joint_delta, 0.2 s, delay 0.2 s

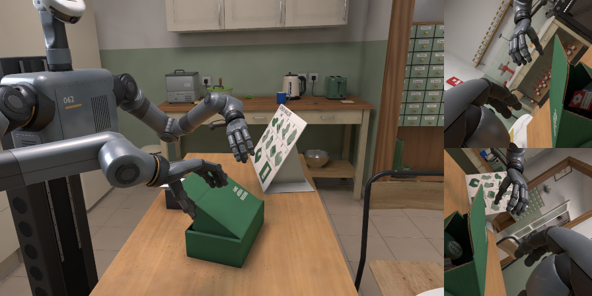R joints 27 75 -32 127 91 -29 -38, 548 -123 196, 43 29 -85, 20 89 41, 80, tips 17 -2 124, 28 95 124, 6 95 125, -17 94 121. L joints 10 44 -3 123 82 -61 -49, 551 168 196, 43 -30 -85, -21 89 -41, 80, tips 17 2 124, 28 -95 125, 6 -95 125, -17 -95 121. Torso joints 653. Base. Camera 834 -729 522, -35 89 -30, 93 36 -3

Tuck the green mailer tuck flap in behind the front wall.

R475482498570173466920501t500500499i500500500m500500500r500500500 L740483359278523386515500t500499500i500500500m500500500r500500500 B500500500
